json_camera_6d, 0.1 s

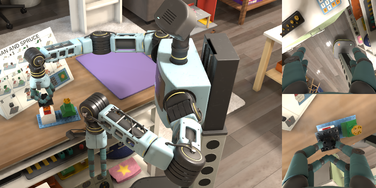R -430 22 1669, 0 77 64, 99 -7 8, 24, tips 18 -19 130, 19 21 131, -19 5 126, -19 -5 125. L -142 208 1236, -3 77 63, -11 -63 77, 112, tips 19 66 131, 19 -66 131, -19 -66 131, -19 66 131. Base. Camera 1231, 3 -78 -63
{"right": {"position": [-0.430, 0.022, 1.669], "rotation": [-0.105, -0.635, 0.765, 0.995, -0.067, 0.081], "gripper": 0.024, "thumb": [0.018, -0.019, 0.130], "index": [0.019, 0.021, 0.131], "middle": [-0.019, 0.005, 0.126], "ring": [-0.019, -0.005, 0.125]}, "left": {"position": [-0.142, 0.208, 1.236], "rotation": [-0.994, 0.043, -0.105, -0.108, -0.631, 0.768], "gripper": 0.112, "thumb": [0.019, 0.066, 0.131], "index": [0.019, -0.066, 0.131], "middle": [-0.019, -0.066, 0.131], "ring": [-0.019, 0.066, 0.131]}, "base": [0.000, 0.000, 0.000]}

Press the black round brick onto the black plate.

{"right": {"position": [-0.430, 0.024, 1.672], "rotation": [-0.112, -0.636, 0.764, 0.994, -0.072, 0.085], "gripper": 0.010, "thumb": [0.018, 0.009, 0.117], "index": [0.019, -0.023, 0.101], "middle": [-0.019, -0.021, 0.108], "ring": [-0.019, 0.020, 0.108]}, "left": {"position": [-0.142, 0.208, 1.236], "rotation": [-0.994, 0.043, -0.105, -0.108, -0.630, 0.769], "gripper": 0.112, "thumb": [0.019, 0.066, 0.131], "index": [0.019, -0.066, 0.131], "middle": [-0.019, -0.066, 0.131], "ring": [-0.019, 0.066, 0.131]}, "base": [0.000, 0.000, 0.000]}
